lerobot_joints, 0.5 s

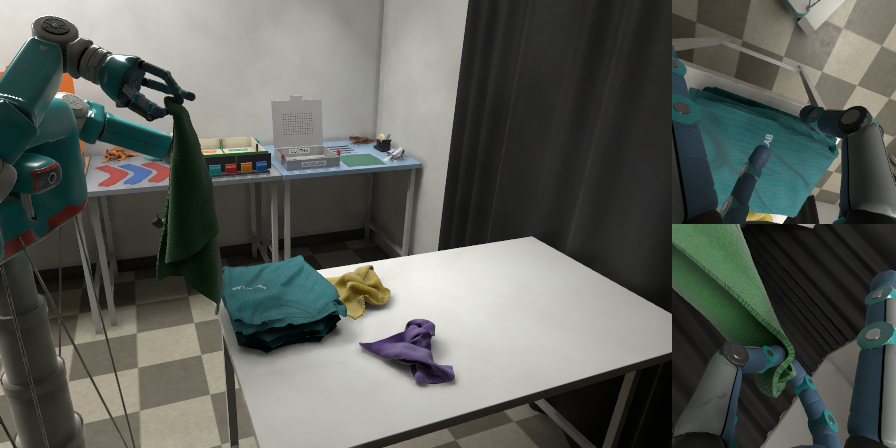R joints 87 46 -38 117 44 -105 65, 516 -149 1469, 91 3 -42, 42 2 91, 2, tips 0 -8 120, 85 0 117, 0 7 120, -75 0 122. L joints 53 42 -59 110 67 -95 73, 397 165 1028, 0 -1 -100, -100 -3 0, 40, tips 0 27 123, 95 0 110, 0 -26 123, -94 0 111. Torso joints 626. Base. Camera 856 -981 1615, -7 92 -39, 100 8 3
{"right_j1.pos": 87.5, "right_j2.pos": 46.3, "right_j3.pos": -37.7, "right_j4.pos": 116.7, "right_j5.pos": 44.4, "right_j6.pos": -105.2, "right_j7.pos": 65.2, "right_grip.pos": 2, "right_thumb_x.pos": 0.0, "right_thumb_y.pos": -8.3, "right_thumb_z.pos": 120.1, "right_index_x.pos": 85.1, "right_index_y.pos": 0.0, "right_index_z.pos": 117.4, "right_middle_x.pos": 0.0, "right_middle_y.pos": 7.2, "right_middle_z.pos": 119.7, "right_ring_x.pos": -75.5, "right_ring_y.pos": 0.0, "right_ring_z.pos": 121.8, "left_j1.pos": 53.4, "left_j2.pos": 42.1, "left_j3.pos": -59.4, "left_j4.pos": 109.9, "left_j5.pos": 67.4, "left_j6.pos": -94.7, "left_j7.pos": 73.4, "left_grip.pos": 31, "left_thumb_x.pos": 0.0, "left_thumb_y.pos": 26.6, "left_thumb_z.pos": 123.1, "left_index_x.pos": 94.7, "left_index_y.pos": 0.0, "left_index_z.pos": 109.9, "left_middle_x.pos": 0.0, "left_middle_y.pos": -26.4, "left_middle_z.pos": 123.1, "left_ring_x.pos": -93.7, "left_ring_y.pos": 0.0, "left_ring_z.pos": 110.8, "t1.pos": 625.9, "forward.pos": 0.0, "left.pos": 0.0, "turn_left.pos": 0.0}

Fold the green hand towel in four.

{"right_j1.pos": 87.5, "right_j2.pos": 46.3, "right_j3.pos": -37.7, "right_j4.pos": 116.8, "right_j5.pos": 44.5, "right_j6.pos": -105.2, "right_j7.pos": 65.2, "right_grip.pos": 0, "right_thumb_x.pos": 0.0, "right_thumb_y.pos": 8.7, "right_thumb_z.pos": 108.2, "right_index_x.pos": 85.3, "right_index_y.pos": 0.0, "right_index_z.pos": 117.7, "right_middle_x.pos": 0.0, "right_middle_y.pos": -17.7, "right_middle_z.pos": 99.6, "right_ring_x.pos": -75.1, "right_ring_y.pos": 0.0, "right_ring_z.pos": 121.9, "left_j1.pos": 53.4, "left_j2.pos": 42.0, "left_j3.pos": -59.5, "left_j4.pos": 109.7, "left_j5.pos": 67.4, "left_j6.pos": -94.6, "left_j7.pos": 72.9, "left_grip.pos": 31, "left_thumb_x.pos": 0.0, "left_thumb_y.pos": 26.8, "left_thumb_z.pos": 123.0, "left_index_x.pos": 96.6, "left_index_y.pos": 0.0, "left_index_z.pos": 108.1, "left_middle_x.pos": 0.0, "left_middle_y.pos": -26.3, "left_middle_z.pos": 123.1, "left_ring_x.pos": -97.3, "left_ring_y.pos": 0.0, "left_ring_z.pos": 107.3, "t1.pos": 625.9, "forward.pos": -47.5, "left.pos": 20.4, "turn_left.pos": -17.5}
